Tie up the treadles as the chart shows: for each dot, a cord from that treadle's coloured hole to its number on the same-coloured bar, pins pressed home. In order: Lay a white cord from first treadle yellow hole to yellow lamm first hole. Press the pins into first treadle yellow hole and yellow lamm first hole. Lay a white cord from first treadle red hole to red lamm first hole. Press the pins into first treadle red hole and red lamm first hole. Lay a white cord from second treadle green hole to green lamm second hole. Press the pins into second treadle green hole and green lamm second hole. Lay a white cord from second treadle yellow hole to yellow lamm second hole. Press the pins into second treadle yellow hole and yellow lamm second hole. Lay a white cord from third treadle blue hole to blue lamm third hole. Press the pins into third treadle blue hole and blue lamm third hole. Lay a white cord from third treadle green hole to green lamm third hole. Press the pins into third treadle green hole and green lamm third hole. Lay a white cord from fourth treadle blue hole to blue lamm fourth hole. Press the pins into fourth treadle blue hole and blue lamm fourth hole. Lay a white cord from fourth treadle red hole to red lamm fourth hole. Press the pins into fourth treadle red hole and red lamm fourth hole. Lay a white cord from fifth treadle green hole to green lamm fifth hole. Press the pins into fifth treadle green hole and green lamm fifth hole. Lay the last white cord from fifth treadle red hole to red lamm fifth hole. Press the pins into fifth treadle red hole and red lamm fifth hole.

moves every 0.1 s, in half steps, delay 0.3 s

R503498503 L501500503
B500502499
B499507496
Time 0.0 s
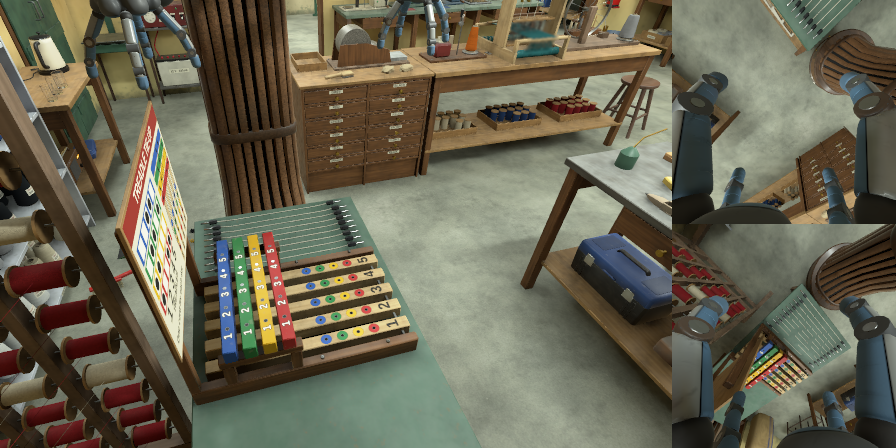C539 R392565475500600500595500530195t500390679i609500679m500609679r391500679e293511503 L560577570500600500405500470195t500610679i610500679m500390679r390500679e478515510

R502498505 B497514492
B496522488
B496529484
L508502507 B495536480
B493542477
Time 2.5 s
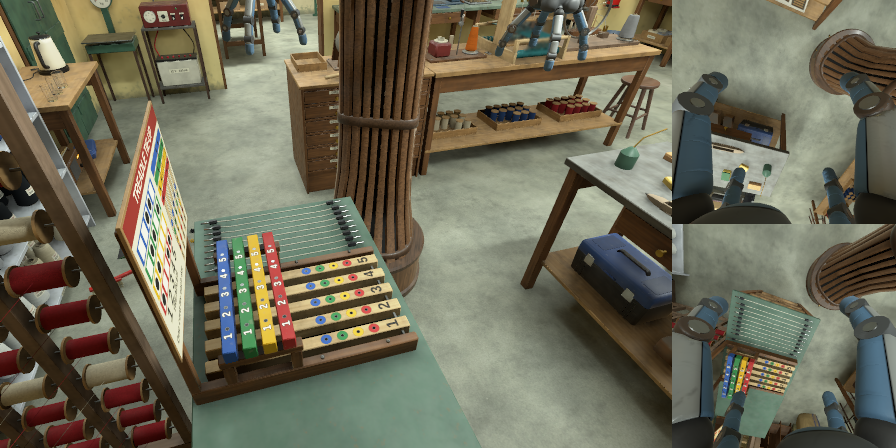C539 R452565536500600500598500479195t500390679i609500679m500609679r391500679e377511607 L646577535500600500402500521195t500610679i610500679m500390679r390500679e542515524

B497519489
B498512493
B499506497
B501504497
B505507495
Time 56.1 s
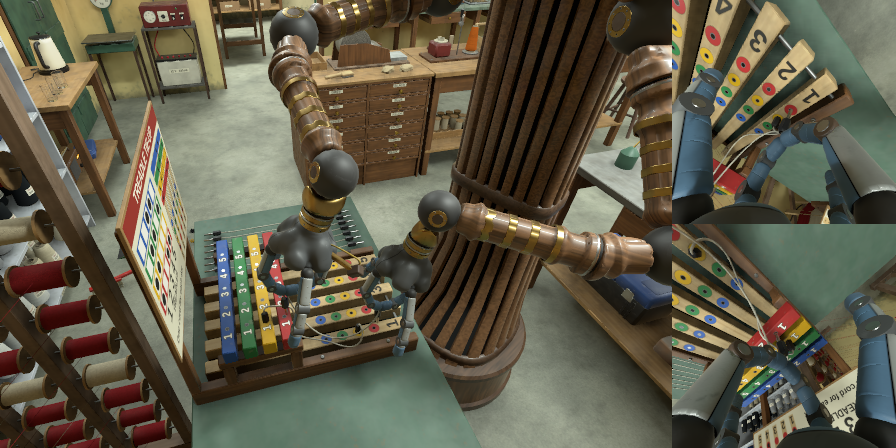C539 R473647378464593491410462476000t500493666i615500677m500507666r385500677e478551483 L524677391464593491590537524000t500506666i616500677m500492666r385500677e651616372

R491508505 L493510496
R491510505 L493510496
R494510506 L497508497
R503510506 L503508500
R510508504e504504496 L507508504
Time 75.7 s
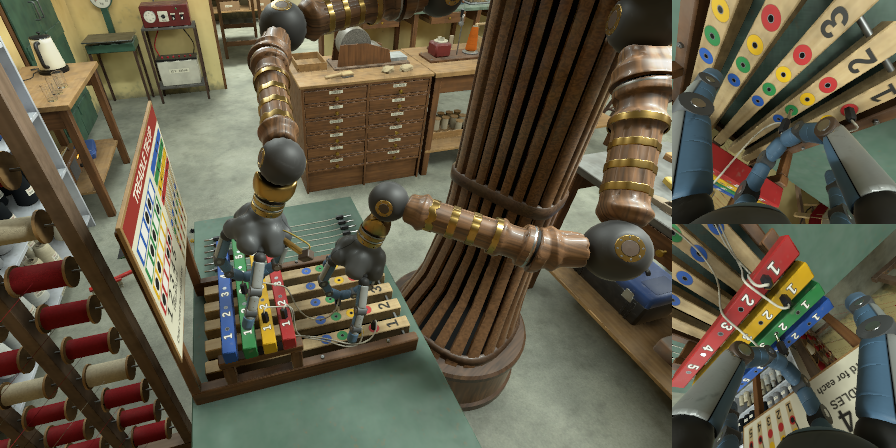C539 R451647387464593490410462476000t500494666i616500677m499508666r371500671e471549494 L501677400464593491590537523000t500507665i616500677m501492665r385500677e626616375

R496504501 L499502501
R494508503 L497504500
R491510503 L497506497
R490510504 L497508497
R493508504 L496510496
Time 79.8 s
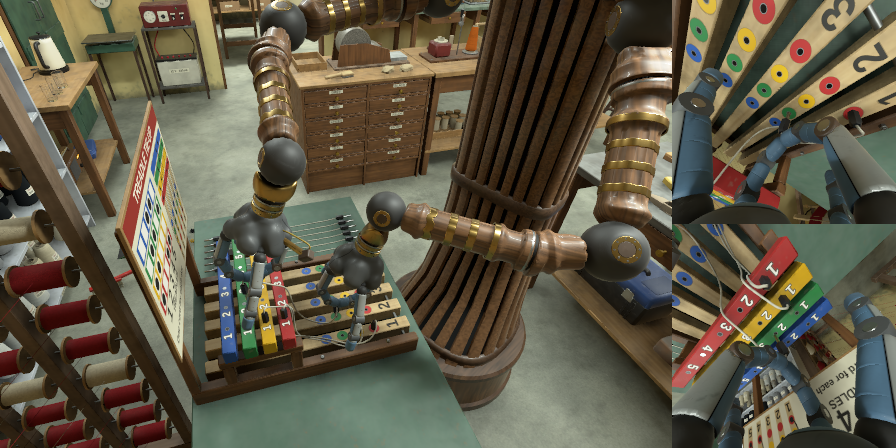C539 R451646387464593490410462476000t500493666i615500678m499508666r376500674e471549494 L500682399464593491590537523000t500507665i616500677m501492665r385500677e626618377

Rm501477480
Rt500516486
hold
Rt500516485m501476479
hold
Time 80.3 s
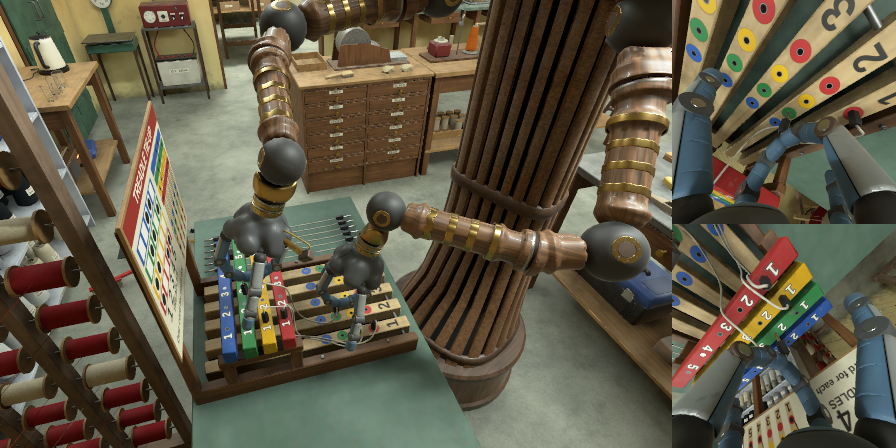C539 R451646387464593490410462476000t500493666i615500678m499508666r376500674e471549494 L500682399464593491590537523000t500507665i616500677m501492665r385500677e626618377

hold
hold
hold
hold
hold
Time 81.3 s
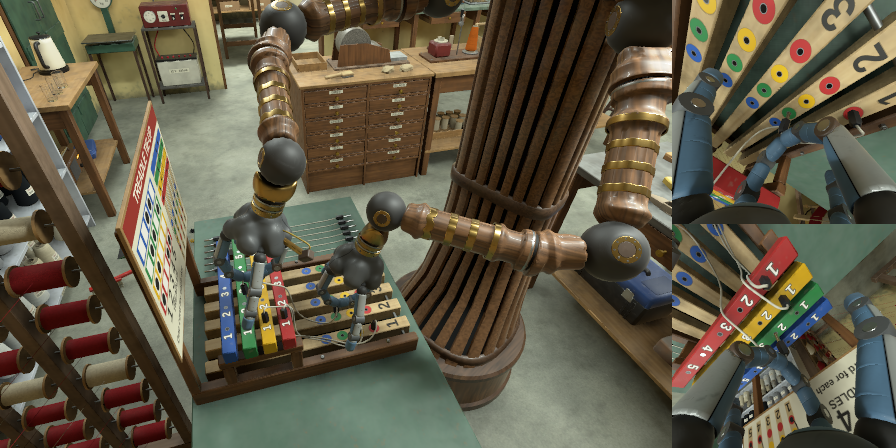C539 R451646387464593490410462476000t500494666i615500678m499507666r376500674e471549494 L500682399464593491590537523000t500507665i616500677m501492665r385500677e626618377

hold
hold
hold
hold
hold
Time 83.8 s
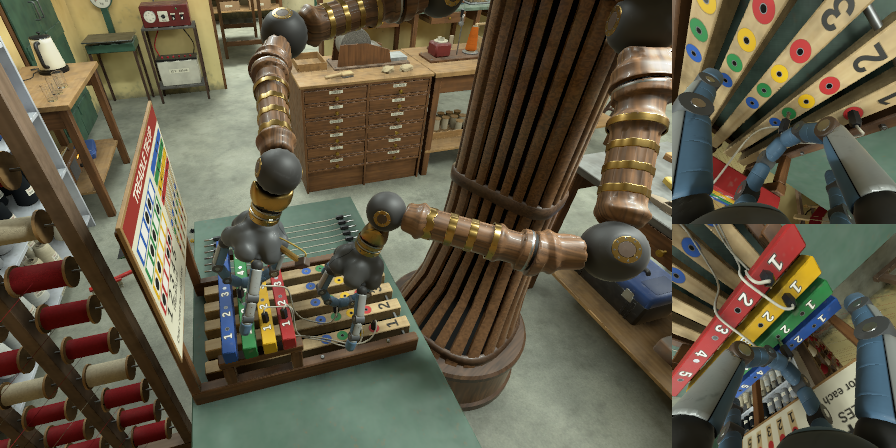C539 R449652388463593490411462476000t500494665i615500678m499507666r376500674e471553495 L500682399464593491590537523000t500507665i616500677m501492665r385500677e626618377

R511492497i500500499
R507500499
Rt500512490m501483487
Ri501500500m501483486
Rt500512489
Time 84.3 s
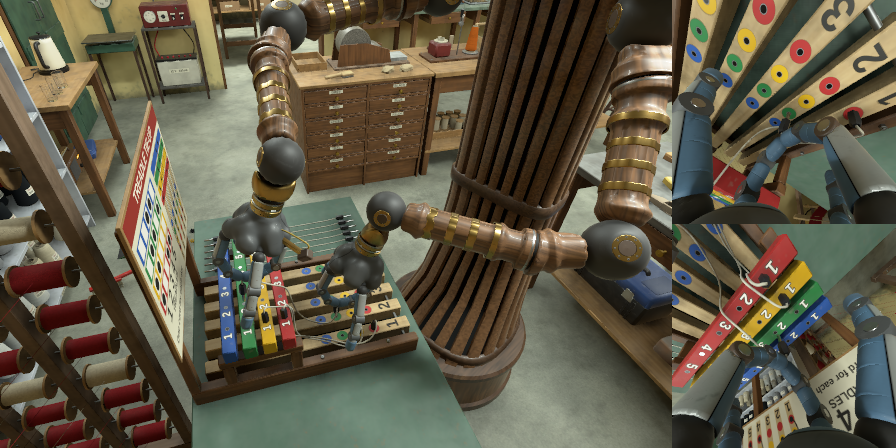C539 R451646387464593490410462476000t500493666i614500678m499508666r374500673e471549494 L500682399464593491590537523000t500507665i616500677m501492665r385500677e626617377

Rm501482485
hold
Rt500513489
Rm501481485
hold
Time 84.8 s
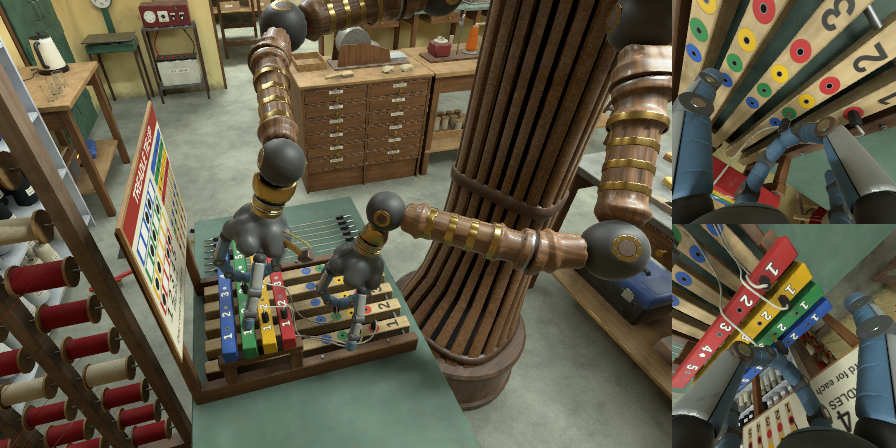C539 R451646387464593490410462476000t500493666i615500677m499508666r372500672e471549494 L500682399464593491590537523000t500507665i616500677m501492665r385500677e626617377

Rt500513488m501481484
hold
Rm501480484
Rt500514488
Rm501480483
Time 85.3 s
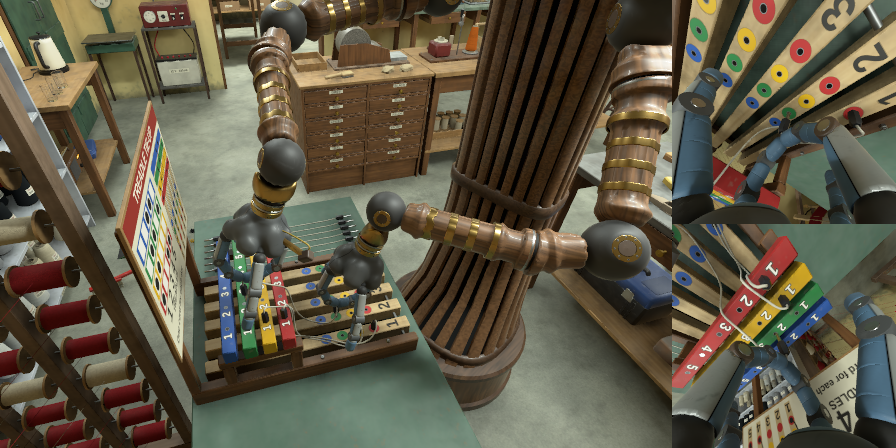C539 R451647387464593490410462476000t500493666i615500677m499508666r372500672e471549494 L500682399464593491590537523000t500507665i616500677m501492665r385500677e626617377

Rt500514487m501479482
hold
Rt500515487
Rm501478481
Rt500515486
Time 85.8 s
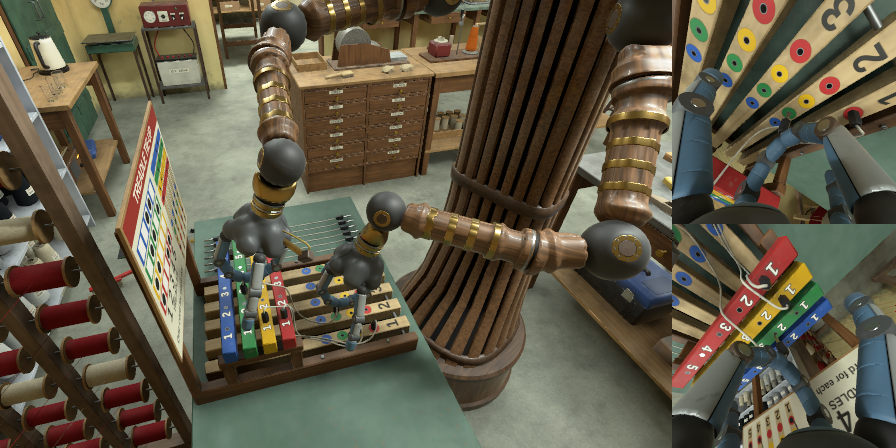C539 R451647387464593490410462476000t500493666i615500677m499508666r372500672e471549494 L500682399464593491590537523000t500507665i616500677m501492665r385500677e626617377

hold
Rt500516486m501477480
hold
Rt500516485m501476479
hold
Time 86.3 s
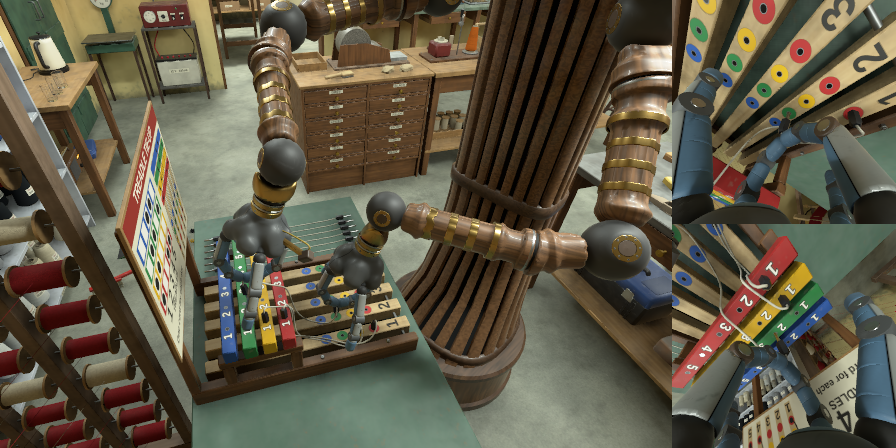C539 R451647387464593490410462476000t500493666i615500677m499508666r372500672e471549494 L500682399464593491590537523000t500507665i616500677m501492665r385500677e626617377

hold
hold
hold
hold
hold
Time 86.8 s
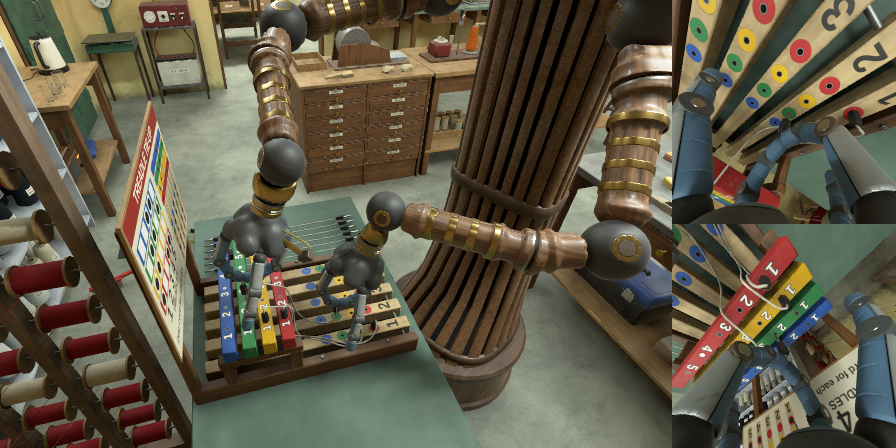C539 R451647387464593490410462476000t500493666i615500677m499507666r372500672e471549494 L500682399464593491590537523000t500507665i616500677m501492665r385500677e626617377

hold
hold
hold
hold
hold
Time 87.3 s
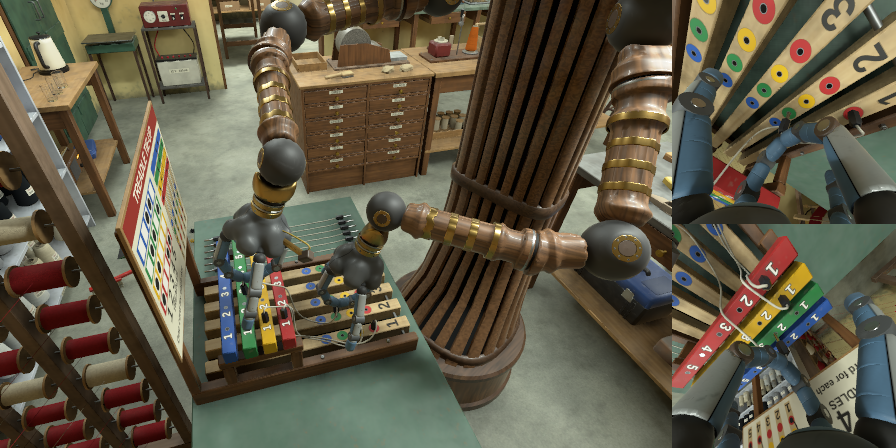C539 R451647387464593490410462476000t500493666i615500677m499507666r372500672e471549494 L500682399464593491590537523000t500507665i616500677m501492665r385500677e626617377

hold
hold
hold
hold
hold
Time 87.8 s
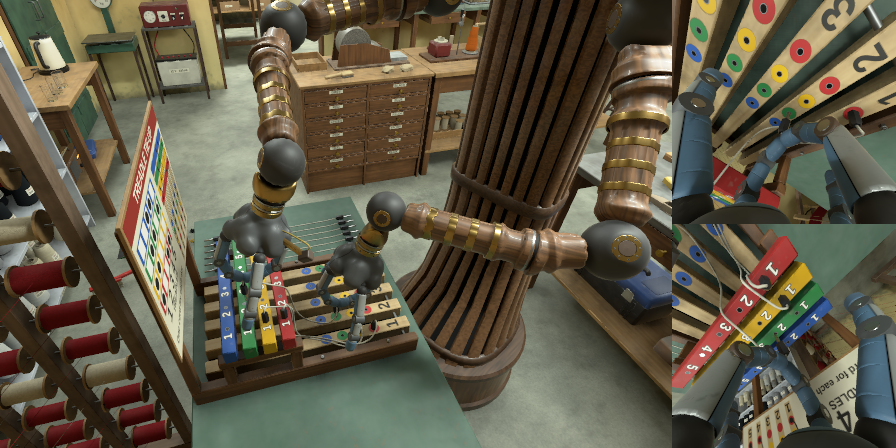C539 R451647387464593490410462476000t500493666i615500677m499507666r372500672e471549494 L500682399464593491590537523000t500507665i616500677m501492665r385500677e626617377

hold
hold
hold
hold
hold
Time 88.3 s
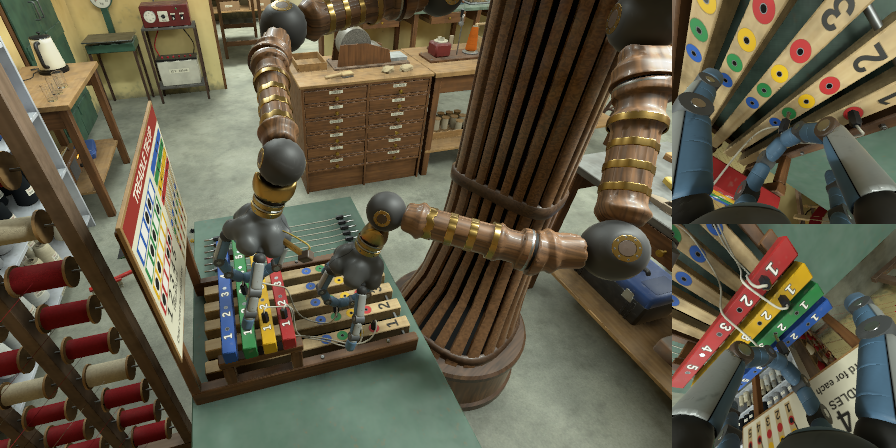C539 R451647387464593490410462476000t500493666i615500677m499507666r372500672e471549494 L500682399464593491590537523000t500507665i616500677m501492665r385500677e626617377

hold
hold
hold
hold
hold
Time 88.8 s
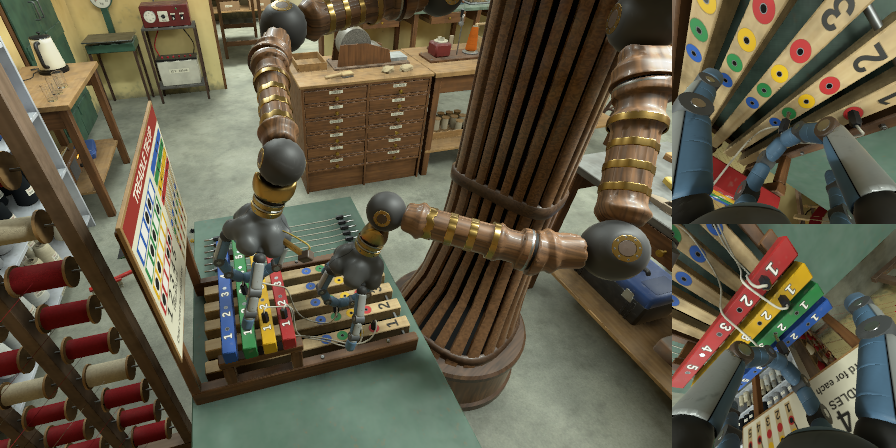C539 R451647387464593490410462476000t500493666i615500677m499507666r372500672e471549494 L500682399464593491590537523000t500507665i616500677m501492665r385500677e626617377

hold
hold
hold
hold
R500500503
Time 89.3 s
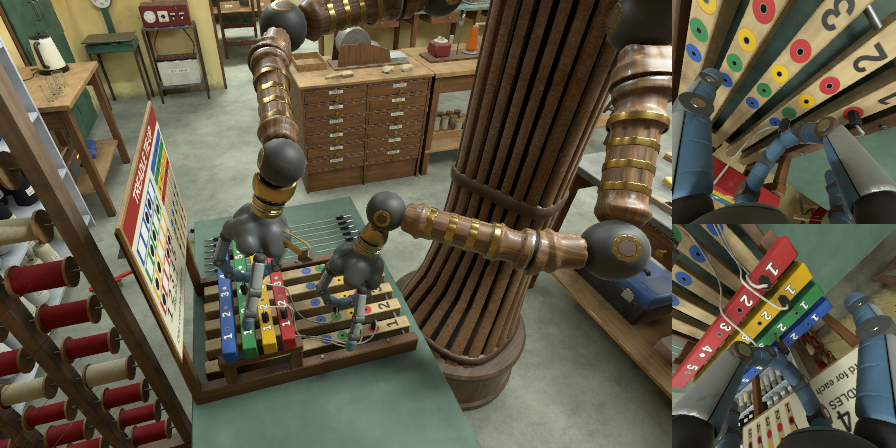C539 R451647387464593490410462476000t500493666i615500677m499507666r372500672e471549494 L500682399464593491590537523000t500507665i616500677m501492665r385500677e626617377

R497504503
R494508503
R493510504
R493510504
R493508504
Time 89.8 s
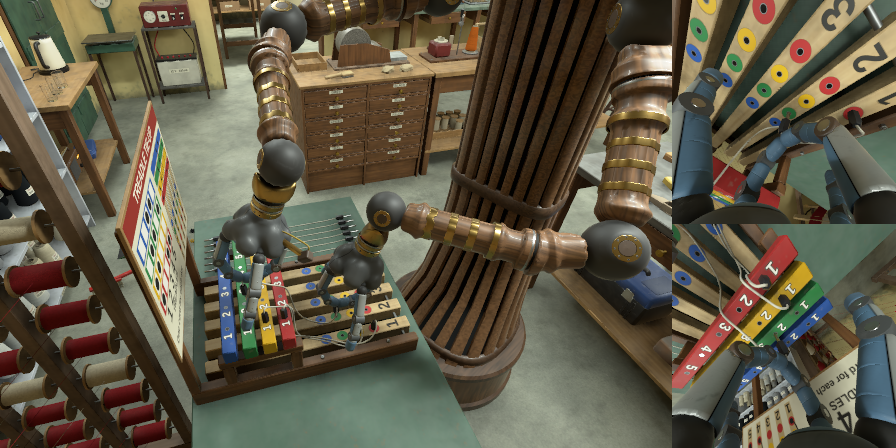C539 R450647387464593490410462476000t500493666i615500677m499507666r372500672e471550494 L500682399464593491590537523000t500507665i616500677m501492665r385500677e626617377

R493508504
R494510506
R503510506
R508508506
R507504504
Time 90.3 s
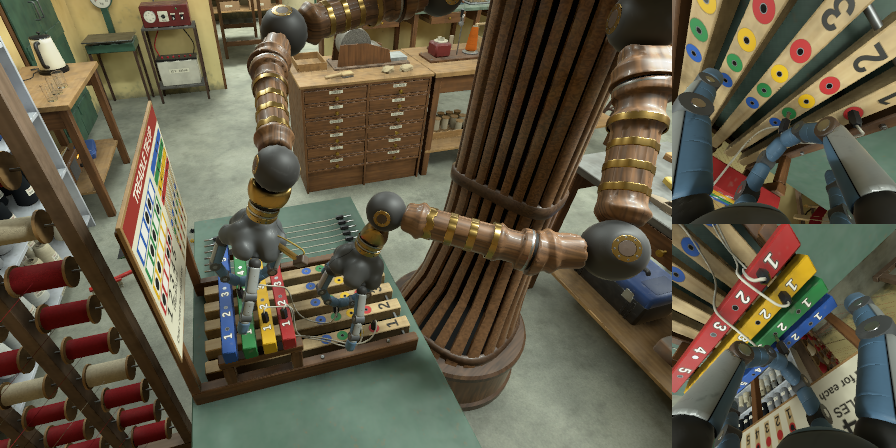C539 R448650387464593490410462476000t500493666i615500677m499507666r372500672e472552494 L500682399464593491590537523000t500507665i616500677m501492665r385500677e626617377

hold
hold
R504500496 L501508501
R503500492 L501518501
R503506494 L501528501
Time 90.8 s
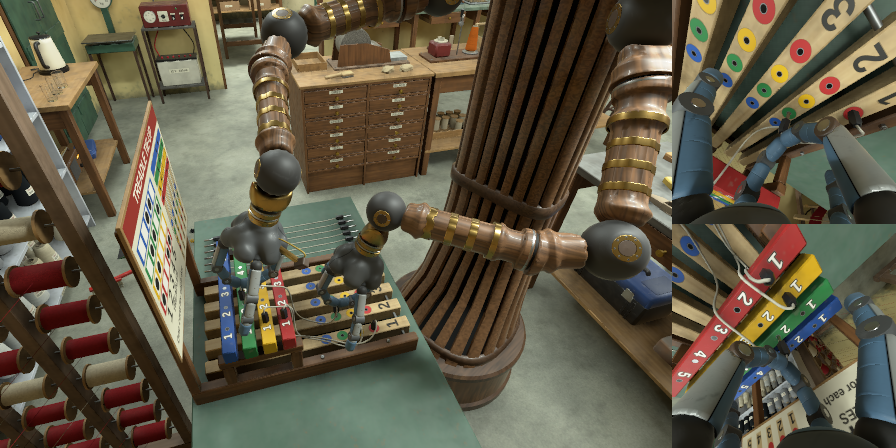C539 R448653388463593490410462476000t500493666i615500677m499507666r372500671e471553495 L500682399464593491590537523000t500507665i616500677m501492665r385500677e626617377

R501512499 L501536501e496508507
R501512504e504506493 L501534504e496508507
R500510508 L500536503t500486488e494510508
R498516507 L497526503e496506507
R498522504 Le496502504
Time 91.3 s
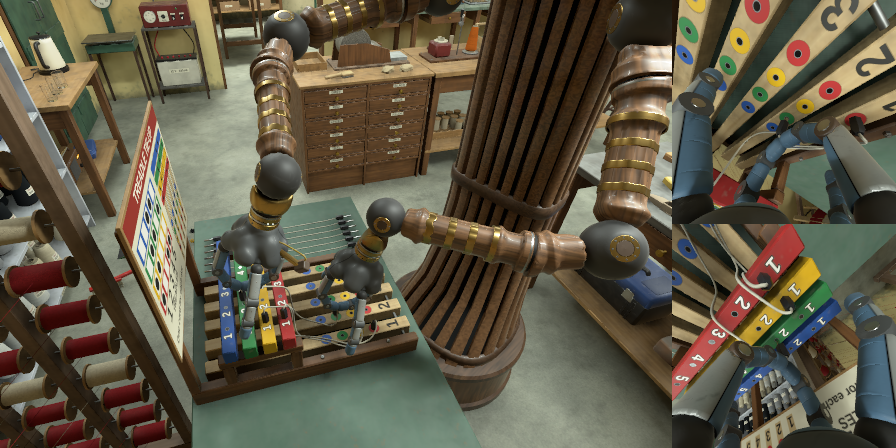C539 R449654387463593490410462477000t500494665i615500677m499508666r372500671e472555493 L500686398464593491590537523000t500506664i616500677m501492664r385500677e626618378

R500530503
R500540503t500515487m501476480
R499534501
R499538501
R497528500
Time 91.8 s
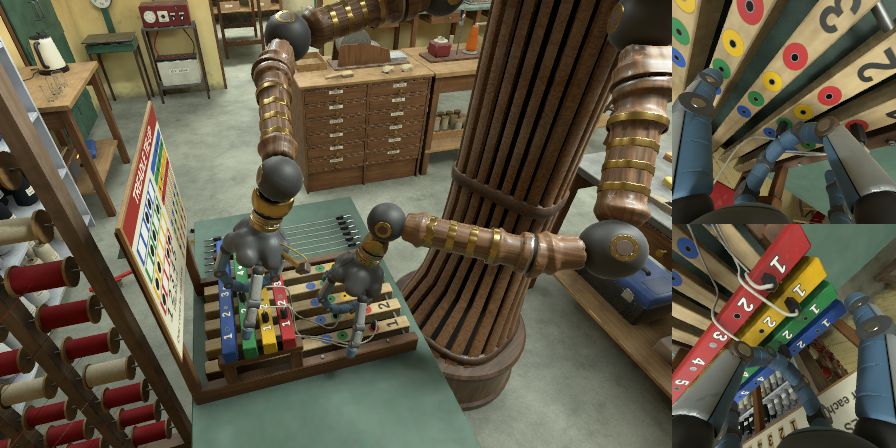C539 R449656388463592490411462477000t500494664i615500677m499508665r372500671e473556493 L500689399464593491590538523000t500506663i616500677m501492663r385500677e626619378

hold
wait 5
R497514500t500514488i501500500m501477482r499500499 L498514504t500487489i501500499m499521483r499500500
R499510501t500507492i511500495m501486488r495500496 L498510504t500494493i510500495m499513489r489500495
R500498503t500496497i517500491m501500495r486500489 L500498506t500505497i519500489m499500496r480500489
R503484509t500490499i525500484m501508498 L503482511t500510499i522500487m499492499r477500486
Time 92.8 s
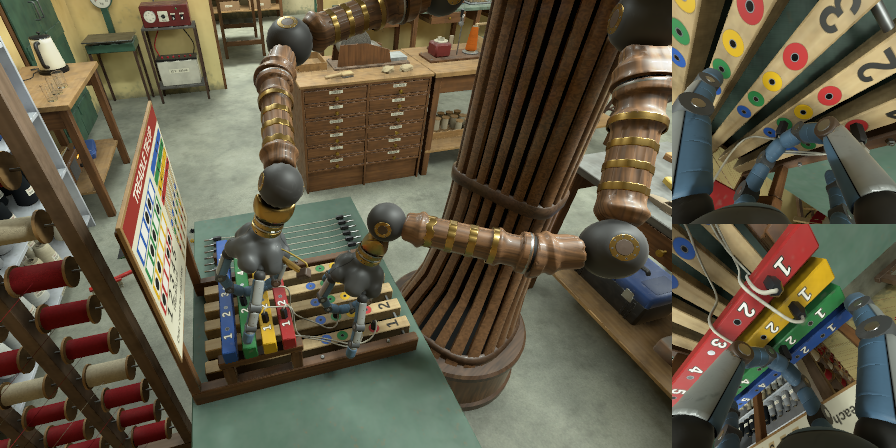C539 R449660388463592489411462477000t500494664i615500677m499508665r372500671e473558493 L500689399464593491590537523000t500506663i616500677m501492663r385500677e626619378

R507462521500502500500t500490500i522500484m501510499e488476514 L508462526500502500500t500510500i518500487m499490501r481500486
R510446540499506499500t500492501r492500494e479466531 L513446540499506499500i514500489m500491502r487500489
R507450562499512496500t500497500m500504501r495500496e475468546 L514450561497512497500t500502501m500496501
R501462579497520494500r495500496 L511460581496520496500r496500497e466482496
R492476593497528491500t500501500r494500495 L505476598495528491500m500501500e450478500
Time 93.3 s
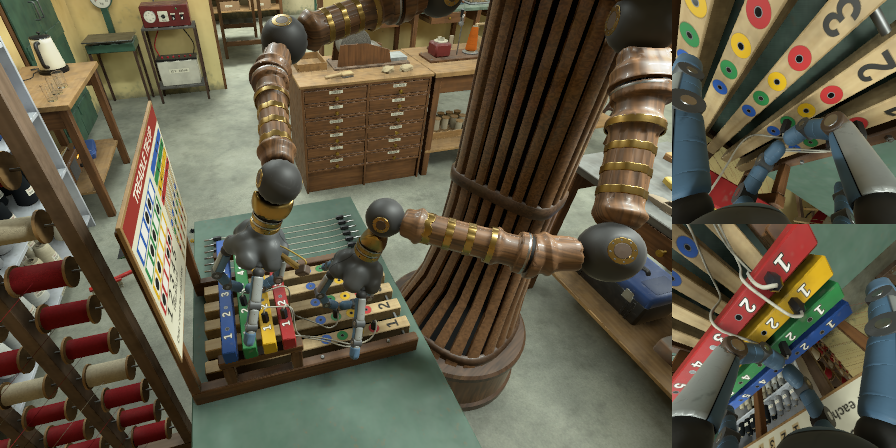C539 R449656389464593490410462477008t500486662i639500663m500513662r363500666e471555496 L500686401464593491590537523009t500515662i638500665m500487662r362500664e626619378

R486490604496532490500 L504490609495532489500e438482510
R483500610495536489500 L501496617495536489500e430486517
R483500613496538487500 L501498620493536490500e427486522
R484500614496538487500r498500498 L504500620495536489500e423486529
R484500614495538489500 L504500620496538490500e420484535
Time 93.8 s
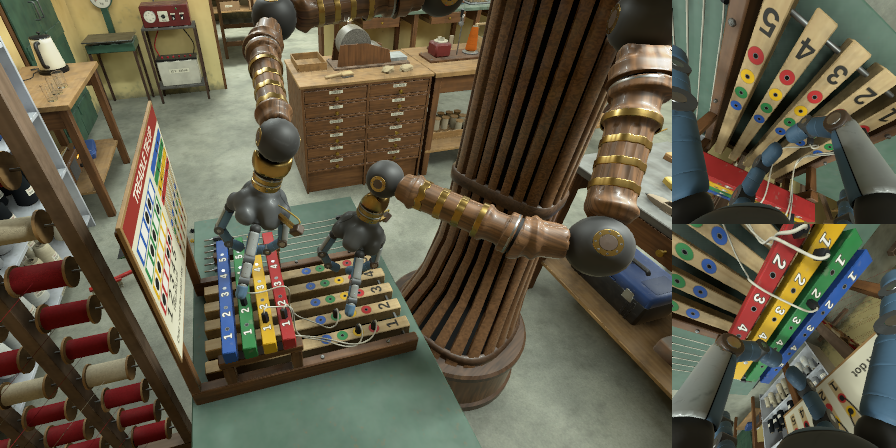C539 R449647412467594493406467498014t500483663i646500657m500517663r356500660e463548516 L503677424468595495595532502014t500517663i646500658m500483663r354500657e617615378

R484502614495538489500 L503500619496538490500
R484506611496538487500r497500497 L503502619495538489500
R483518604496538487500r497500497e508524589 L503506616495538489500
R481528599495538489500e512526582 L500512610495538491500
R476546591496538490500e517538573 L496522606495536491500
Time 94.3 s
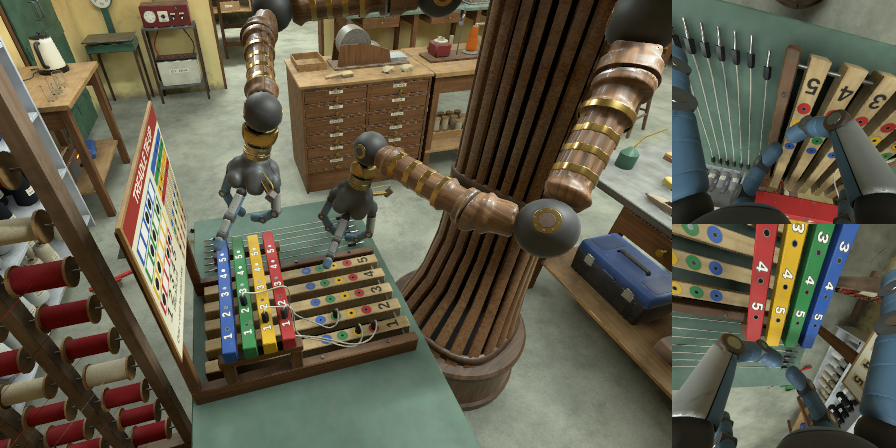C539 R444648443476597498408478533014t500483663i646500657m500517663r356500660e459550545 L503677457477597499592521466014t500517663i646500658m500484663r354500658e595611387

R471564583496538490500e520548561 L493532603496536490500
R464576575495538489500e521556549 L489538596496538490500
R460582568495536489500e523560539 L488540586496538490500
R455584560495536491500e521560522 L488538575495536491500
R448584550495536491500e520560509 L489534563496536493500
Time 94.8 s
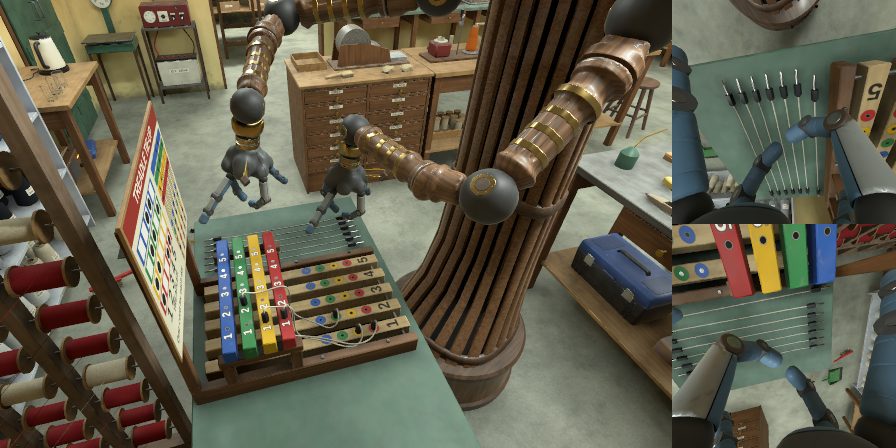C539 R437659470487599499425490566014t500483663i646500657m500517663r356500660e463559569 L502682489487599499575509434014t500517663i646500658m500484663r354500658e574606406

R438582539495536491500e517564489 L489532549497536491500
R431580529495534491500e513560471 L488530536495534491500
R432574521494532494500e508550459 L488524525496530493500
R439562517496528496500 L490518518497526494500
R459540509497518497500 L495512513497520497500
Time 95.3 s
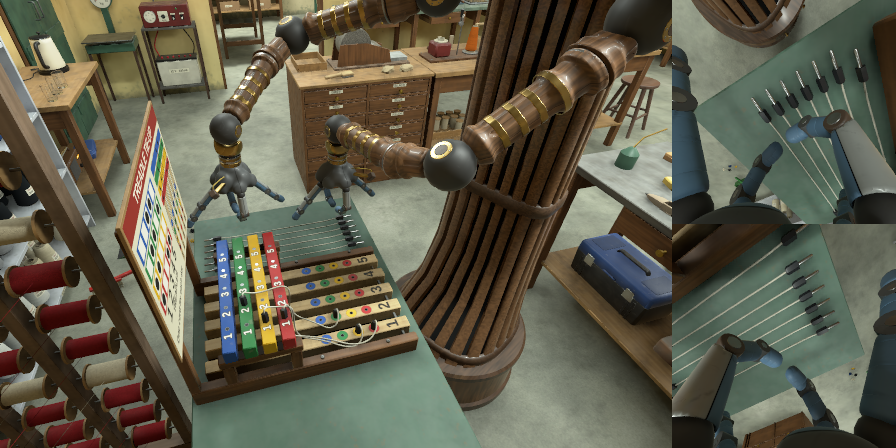C539 R422682485497600497453501588014t500483663i646500657m500517663r357500660e469575575 L499693509497600496547498412014t500517663i646500658m500484663r354500658e561602427

R477522505497510500500 L500508508499512499500
R490506501
R499498501500502503500
hold
L503500500500500500500
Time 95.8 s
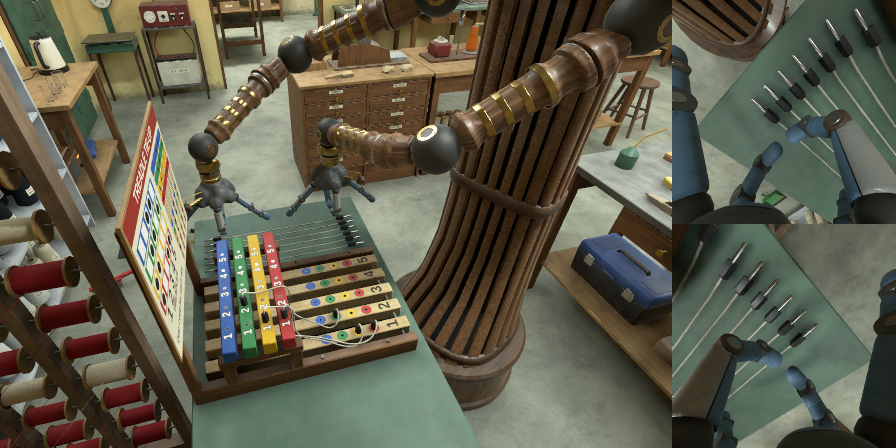C539 R408698490503600493473507596014t500484663i646500657m500517663r357500660e471585566 L496698514502600493526493404014t500517663i646500658m500484663r354500658e556599439

hold
R503498500 L503498500
hold
R504496499 L503498497
R504496496 L504498496
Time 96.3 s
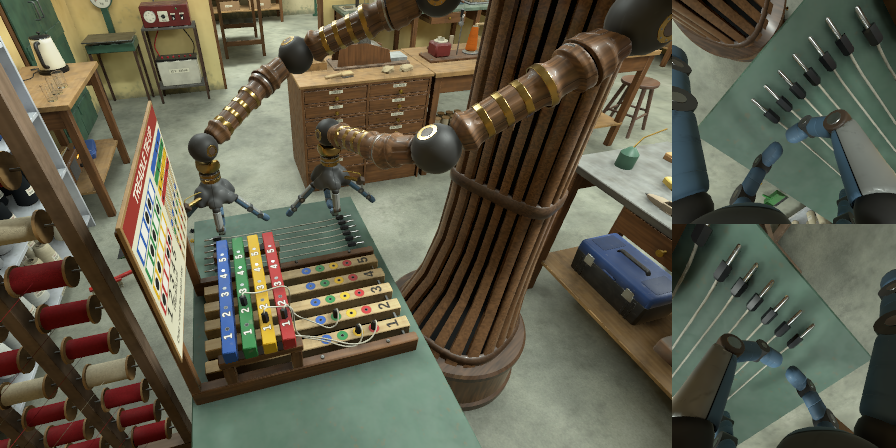C539 R408698490502600493474507596014t500484663i646500657m500517663r357500660e471585566 L496698514502600493526493404014t500517663i646500658m500484663r354500658e556599439

hold
hold
hold
R504508502 L503508500
R504520502500498500500 L503520500
R504532502500496500500 L504532502
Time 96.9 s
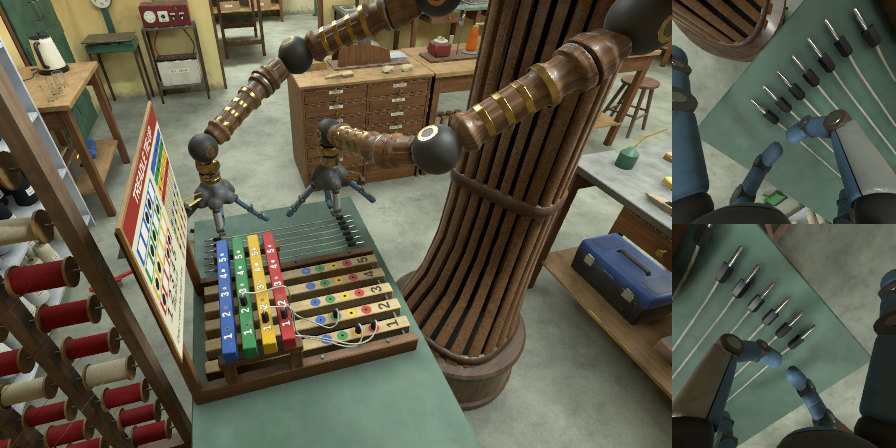C539 R408698489502600493474507596014t500484663i646500657m500517663r357500660e471585566 L496698513502600493526493404014t500517663i646500658m500484663r354500658e557599438

R504538499e506520472 L504538502
R504534499500498503500e505516476 L504534502
R504524502500498503500 L504524499
R504510502 L504512499
hold
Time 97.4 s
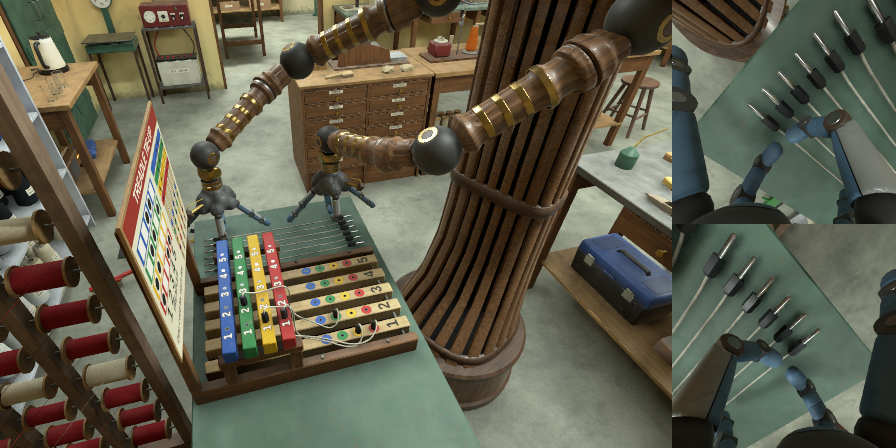C539 R408705489503600493473507596014t500484663i646500657m500517663r357500660e472589562 L496705513502600493526493404014t500517663i646500658m500484663r354500658e558602441

Lm500499501
hold
Rt500503500m500498501r497500498 Lt500497500m501501501
Rt500505500m500496501 Lt500495500m501504501
Rt500505500 Lt500495500
Rt500505500m500496501 Lt500495500m500504501
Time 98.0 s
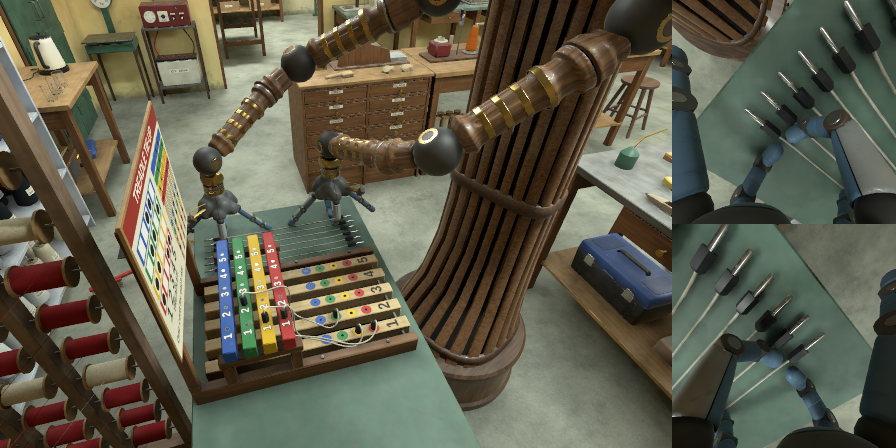C539 R408709490502600493472507596013t500484663i646500657m500516662r357500660e473591561 L496709514502600493526493404013t500517663i646500658m499484662r354500658e559603443

Rt500505500m500496501 Lt500495500m500504501
Rt500505500m500496501 Lt500495500m500504501
Rt500505500m500496501 Lt500495500m500504501
R503494500t500505500m500495501 L503496500t500494499m500506501
R503488500t500506500m500494502 L504490499t500494500m500507501
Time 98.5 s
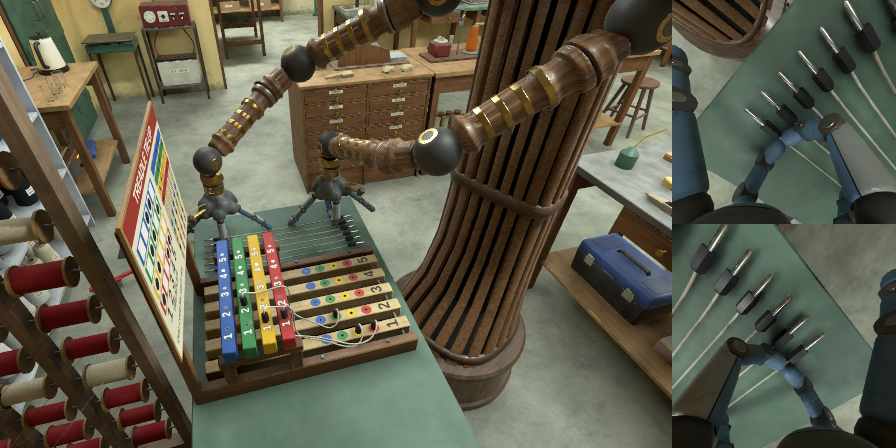C539 R408709490501600493472507596000t500491663i646500657m500510662r354500657e473591561 L496709514502600493526493404000t500510663i646500658m500490662r354500658e559603443

R507472499500496500500t500504496i499500501m500494495r501500501 L504476496501498501500t500496496i499500500m500506495
R513454499501492501500t500510490i495500504m500485487r506500505 L506464494501494501500t500489491i495500504m500515488r505500504e493486481
R524438496501488504500t500516486i492500506m500477480r508500506 L511452495501488504500t500484485i492500506m500522480r507500506e495486472
R537426495501482507500t500517486i492500506m500476480r508500506e489458538 L516446490503480506500t500483485i492500506m500524480r508500506e501494460
R545418495504476507500i492500506r508500506e489450541 L517444486504474507500i492500506r508500506e507498455
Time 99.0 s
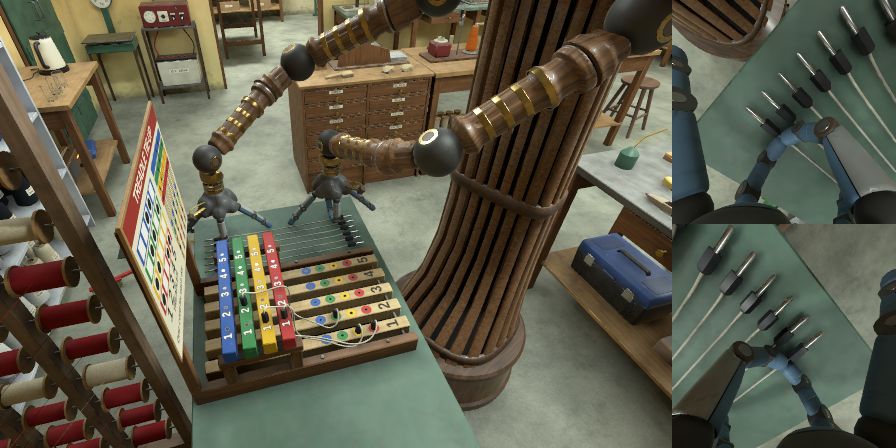C539 R409706489502600493470507595000t500493667i646500657m500509667r354500657e472589563 L496706513501600494527494404000t500508667i646500658m500492667r354500658e559603440

R548412493504472507500i492500506r508500506e491448537 L520442484503472509500i492500506r508500506
R550412491504470507500i492500505r508500505e492448532 L522444482503472509500i492500505r508500505
R551414493504470507500i492500505r508500505e491446528 L522446485503470509500i492500505r508500505
R548422493504474507500i492500505r508500505e492452521 L520450486504472507500i492500505r508500505
R541432494504478507500i493500504r508500505e493458513 L516456488503478506500i492500504r508500505
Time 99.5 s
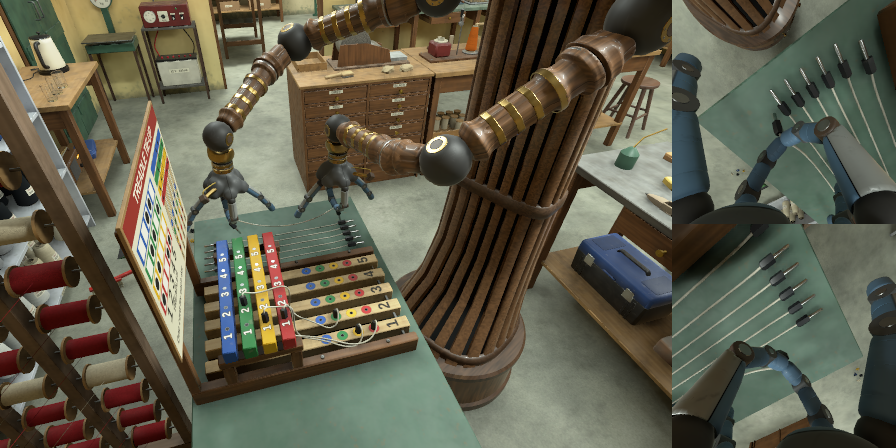C539 R418686488495600495452502588000t500494665i635500666m500508666r366500666e470577576 L500692510495600496546498411000t500507665i635500666m500492665r365500666e560601428

R528450495503484503500i493500504r508500504 L512470492501484504500i492500504r509500505
R518470496501490501500i493500504r509500504 L509482495500490503500i493500504r508500504
R509486497i494500503r507500503 Lr506500503
Ri494500503 Li495500503r505500502
hold
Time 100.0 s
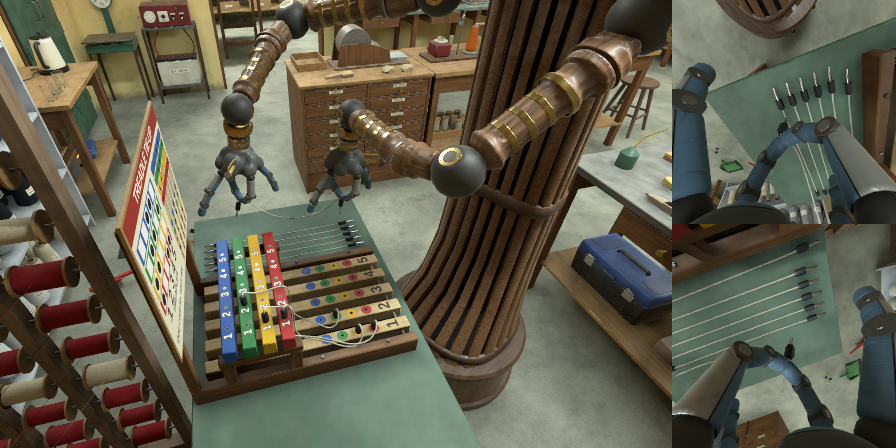C539 R429667487488599497434495575000t500494665i623500673m500508666r378500674e468563583 L504679507489599497565505424000t500507666i622500673m500492665r377500674e564602419

Rr501500501
hold
hold
R504494496500498500500 L504496496500498500500
R507488490501496501500 L506492489501496501500
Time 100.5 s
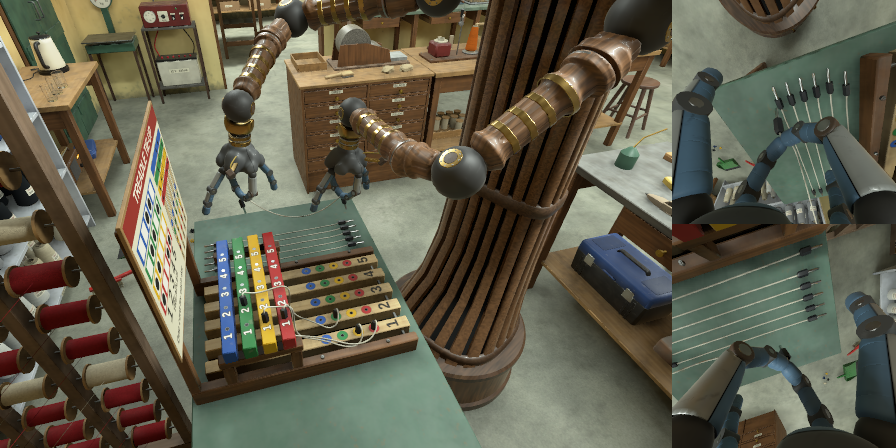C539 R429665486488599497432495574000t500494665i616500677m500508666r384500677e468563583 L504678506489599497566505425000t500507666i616500677m500492665r385500677e564602418

R510476479503492503500 L509488478503492503500
R515464464503488503500 L514482465503488503500
R521452450504484504500e481472460 L518474450503484503500
R524442438504480504500e479464451 L520470437503480506500
R526438428504478507500e479464443 L522468427504476507500
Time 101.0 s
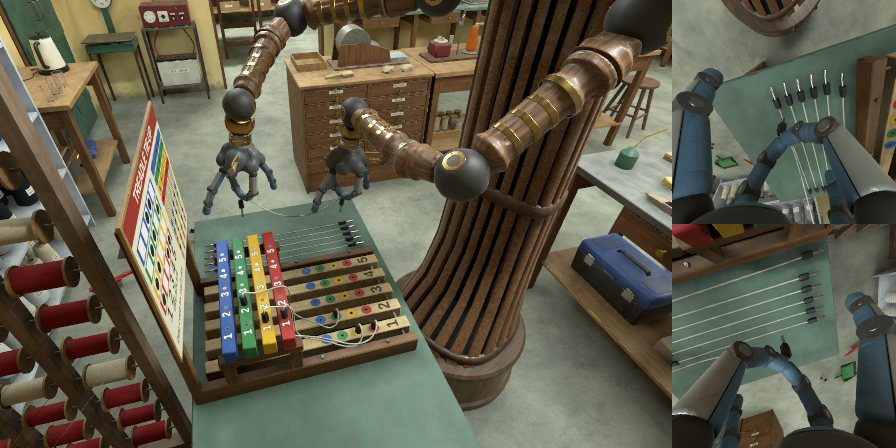C539 R430663484488599497430493571000t500494665i616500677m500508666r385500677e467561582 L505677504488599498569507428000t500507666i616500677m500492665r385500677e566603415

R529442423504476507500e479466432 L525470421504476507500
R530450419506476506500e481472422 L526476417503476506500
R532460414506476506500e484478416 L528482413504474504500
R529474409504476507500e488486412 L526488406506474506500
R529484406504476507500e492494408 L526492403504476507500
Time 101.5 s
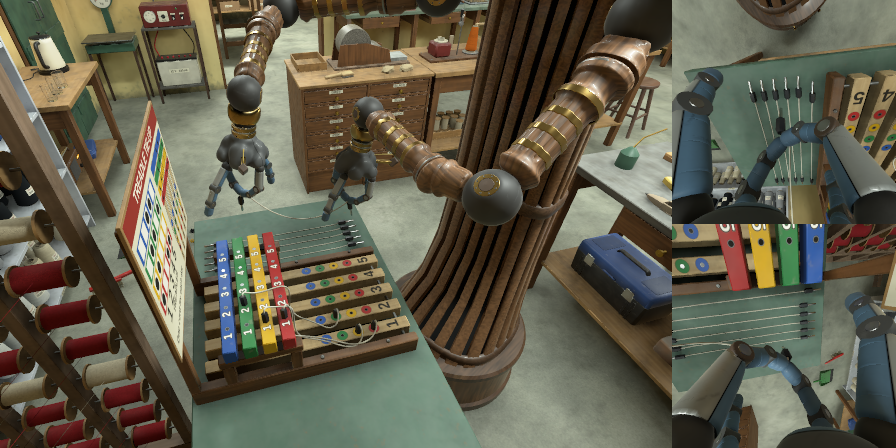C539 R436648466483598498418487556000t500494665i616500677m500508666r385500677e462552568 L510669486482598499581514443000t500507666i616500677m500492665r385500677e578605399

R531488405504476507500e497498404 L528494402503476506500
R531492402503476509500e501496402 L529498400503474506500
R531492402503474509500 L528498399503474506500e586504451
R531492402504474507500 L528498399503474506500e587500455
R532492403504476507500 L528498399504476507500e589500463
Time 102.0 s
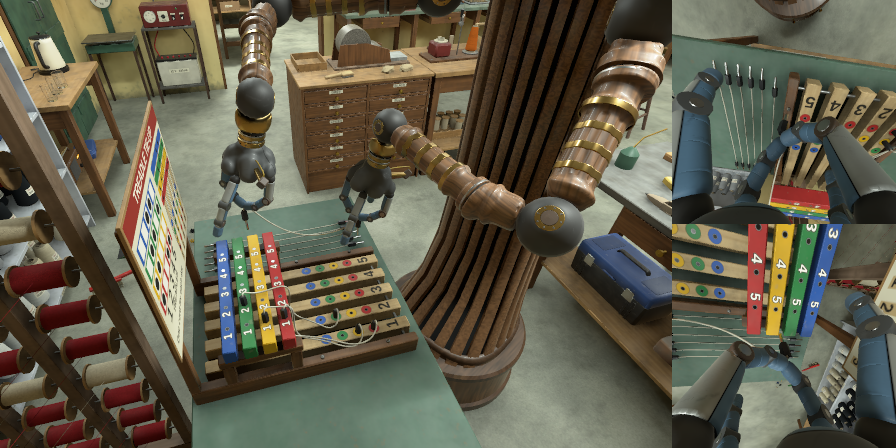C539 R443642441477597498408479534000t500494665i616500677m500508666r385500677e459547544 L516666460476597499591522464000t500507665i616500677m501492665r385500677e600609382

R532494403503476509500 L528500399504476507500e590502470
R532496406503476509500 L522500402503474506500e583500477
R530498413504476507500 L516504407503474506500e571500485
R527504424504474507500 L501512417503474506500
R527512438503474509500 L483520427504476507500
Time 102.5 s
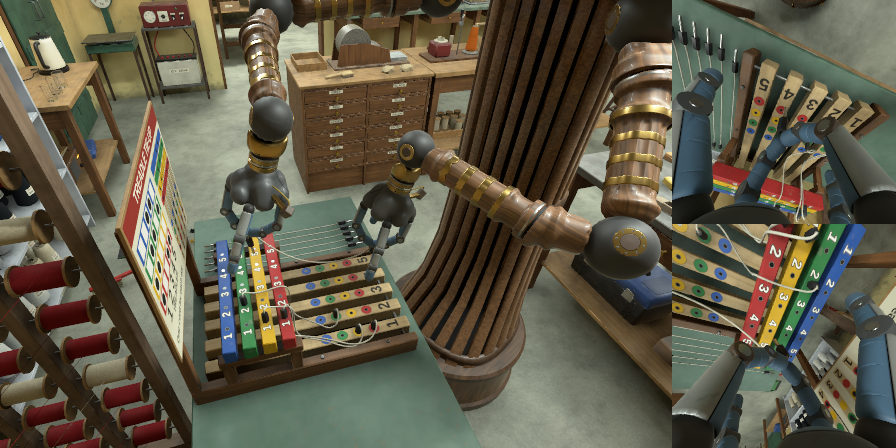C539 R451640413471596496405472511000t500494665i616500677m500508666r385500677e462546517 L523666431470595496595529488000t500507665i616500677m501492665r385500677e626611370

R522518457503476509500 L465526443504476507500
R519522471501478507500 L454532455503478506500
R515520483501482504500 L454530469501482504500
R512516492501488504500 L459524481501486504500e477510511
R509510497500492503500 L475516491501492504500
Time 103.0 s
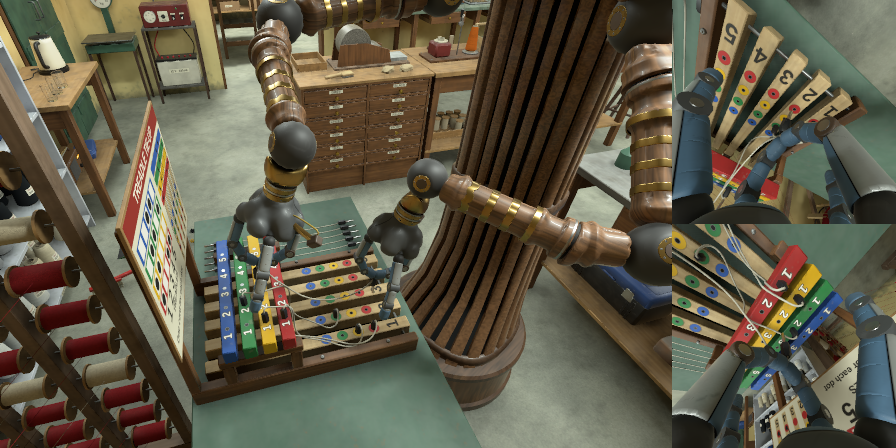C539 R458643393466594493407466486000t500494665i616500677m500508666r385500677e469547498 L521671409466594493593535513000t500507665i616500677m501492665r385500677e639613370

R507506499 L487506495500496503500
R504500502499498501500 L494500500
L499498501499500501500
R501498501500500500500
L501500504
